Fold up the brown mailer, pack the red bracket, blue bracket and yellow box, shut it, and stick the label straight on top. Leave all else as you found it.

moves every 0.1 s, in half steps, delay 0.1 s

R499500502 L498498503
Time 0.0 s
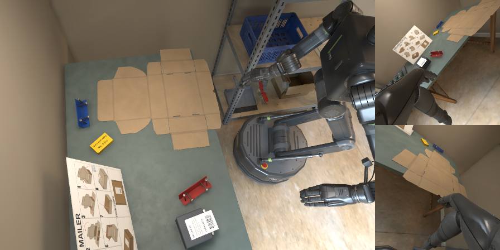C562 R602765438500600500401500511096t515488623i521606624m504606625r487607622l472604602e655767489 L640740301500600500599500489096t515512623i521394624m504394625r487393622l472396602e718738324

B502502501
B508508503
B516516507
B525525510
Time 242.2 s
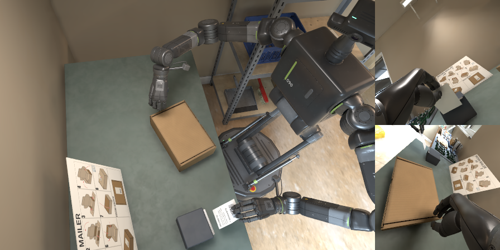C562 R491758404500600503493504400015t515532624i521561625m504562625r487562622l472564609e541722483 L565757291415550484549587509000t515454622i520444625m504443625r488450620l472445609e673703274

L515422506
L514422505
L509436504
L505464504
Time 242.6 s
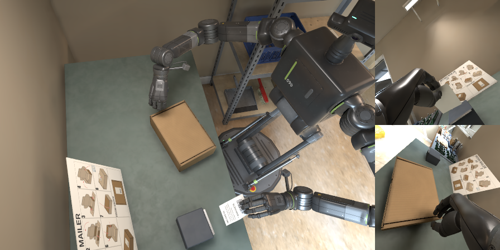C562 R491758404500600503493504400015t515532624i521561625m504562625r487562622l472564609e541722483 L570741293415550485549587509000t515454622i520444625m504443625r488450620l472445609e684697276

hold
hold
hold
L502498501
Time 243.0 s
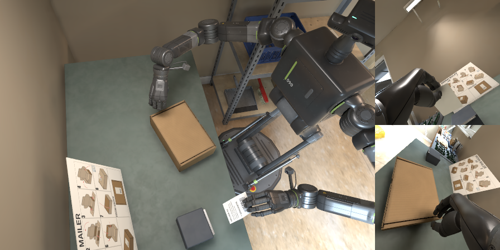C562 R491758404500600503493504400015t515532624i521561625m504562625r487562622l472564609e541722483 L570736293415550485549587509000t515454622i520444625m504443625r488450620l472445609e686696277

hold
L489498522
L467500555500498500500e436512485
L447502585500496500500
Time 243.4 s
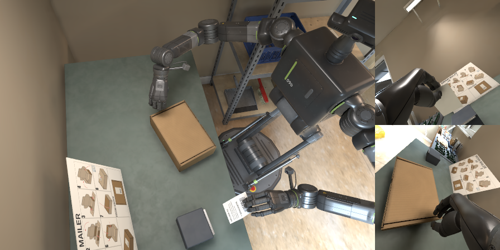C562 R491758404500600503493504400015t515532624i521561625m504562625r487562622l472564609e541722483 L570736294415550485549587509000t515454622i520444625m504443625r488450620l472445609e686696276

L438504598500494500500
L438504598500494500500
L441502598500494500500e366540506
L443502597498494499500t500488495i500512495m500506497r500499500l500501500e361538520
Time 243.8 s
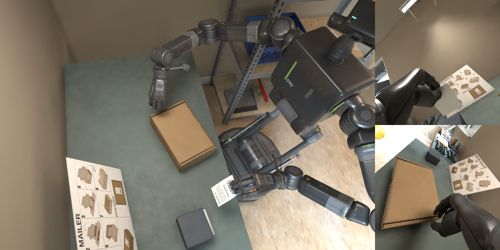C562 R491758404500600504493504400015t515532624i521561625m504562625r487562622l472564609e541722483 L558737311415550482549587511000t515454622i520444625m504443625r488450620l472445609e664702274

L443502597498494499500e366540531
L442502596500494500500e374546544
L441502598500494500500e378546555
L441502598500494500500e383544565
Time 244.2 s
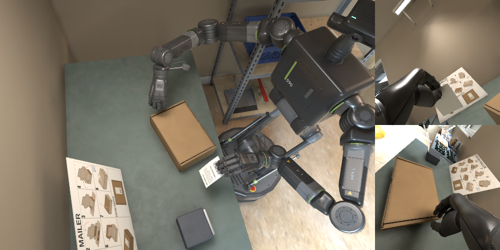C562 R491758404500600504493504400015t515532624i521561625m504562625r487562622l472564609e541722483 L547738329416550479549587512000t515454622i521444625m504444625r488449620l472446609e638710279

L443500597e392538572
L445502596500496500500e402536579
L443502597500494500500e406534587
L442502596499494502500e414530593
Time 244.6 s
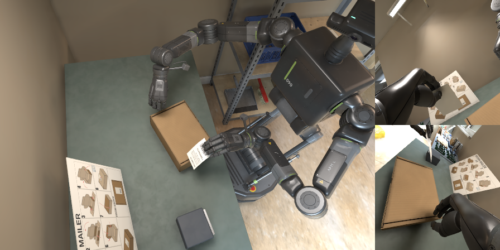C562 R491758404501600503493504400015t515532624i521561625m504562625r487562622l472564609e541722483 L535739348417550476548586514000t515454622i521444625m504444625r488449620l472446609e617718292

L443502597499494502500e423526598
L443500595502494501500e433522598
L445500596502496501500e440518602
L447512590500496500500e451520601
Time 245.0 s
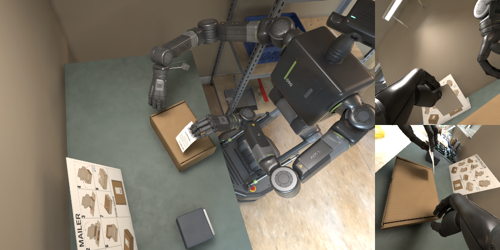C562 R491758405500600503493503400015t515532624i521561625m504562625r487562622l472564609e541721483 L523739367418550472547587516000t515454622i521444625m504444625r488449620l472446609e601723311

L455528578500496500500e470528595
L470534555e487532572
L487522528e499522539
L498506506
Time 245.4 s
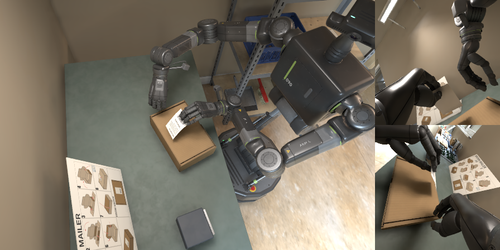C562 R491758405500600503493503400015t515532624i521561625m504562625r487562622l472564609e541722483 L513744382419550470547586518000t515454622i521444625m504444625r488449620l472446609e594728328

hold
hold
hold
hold
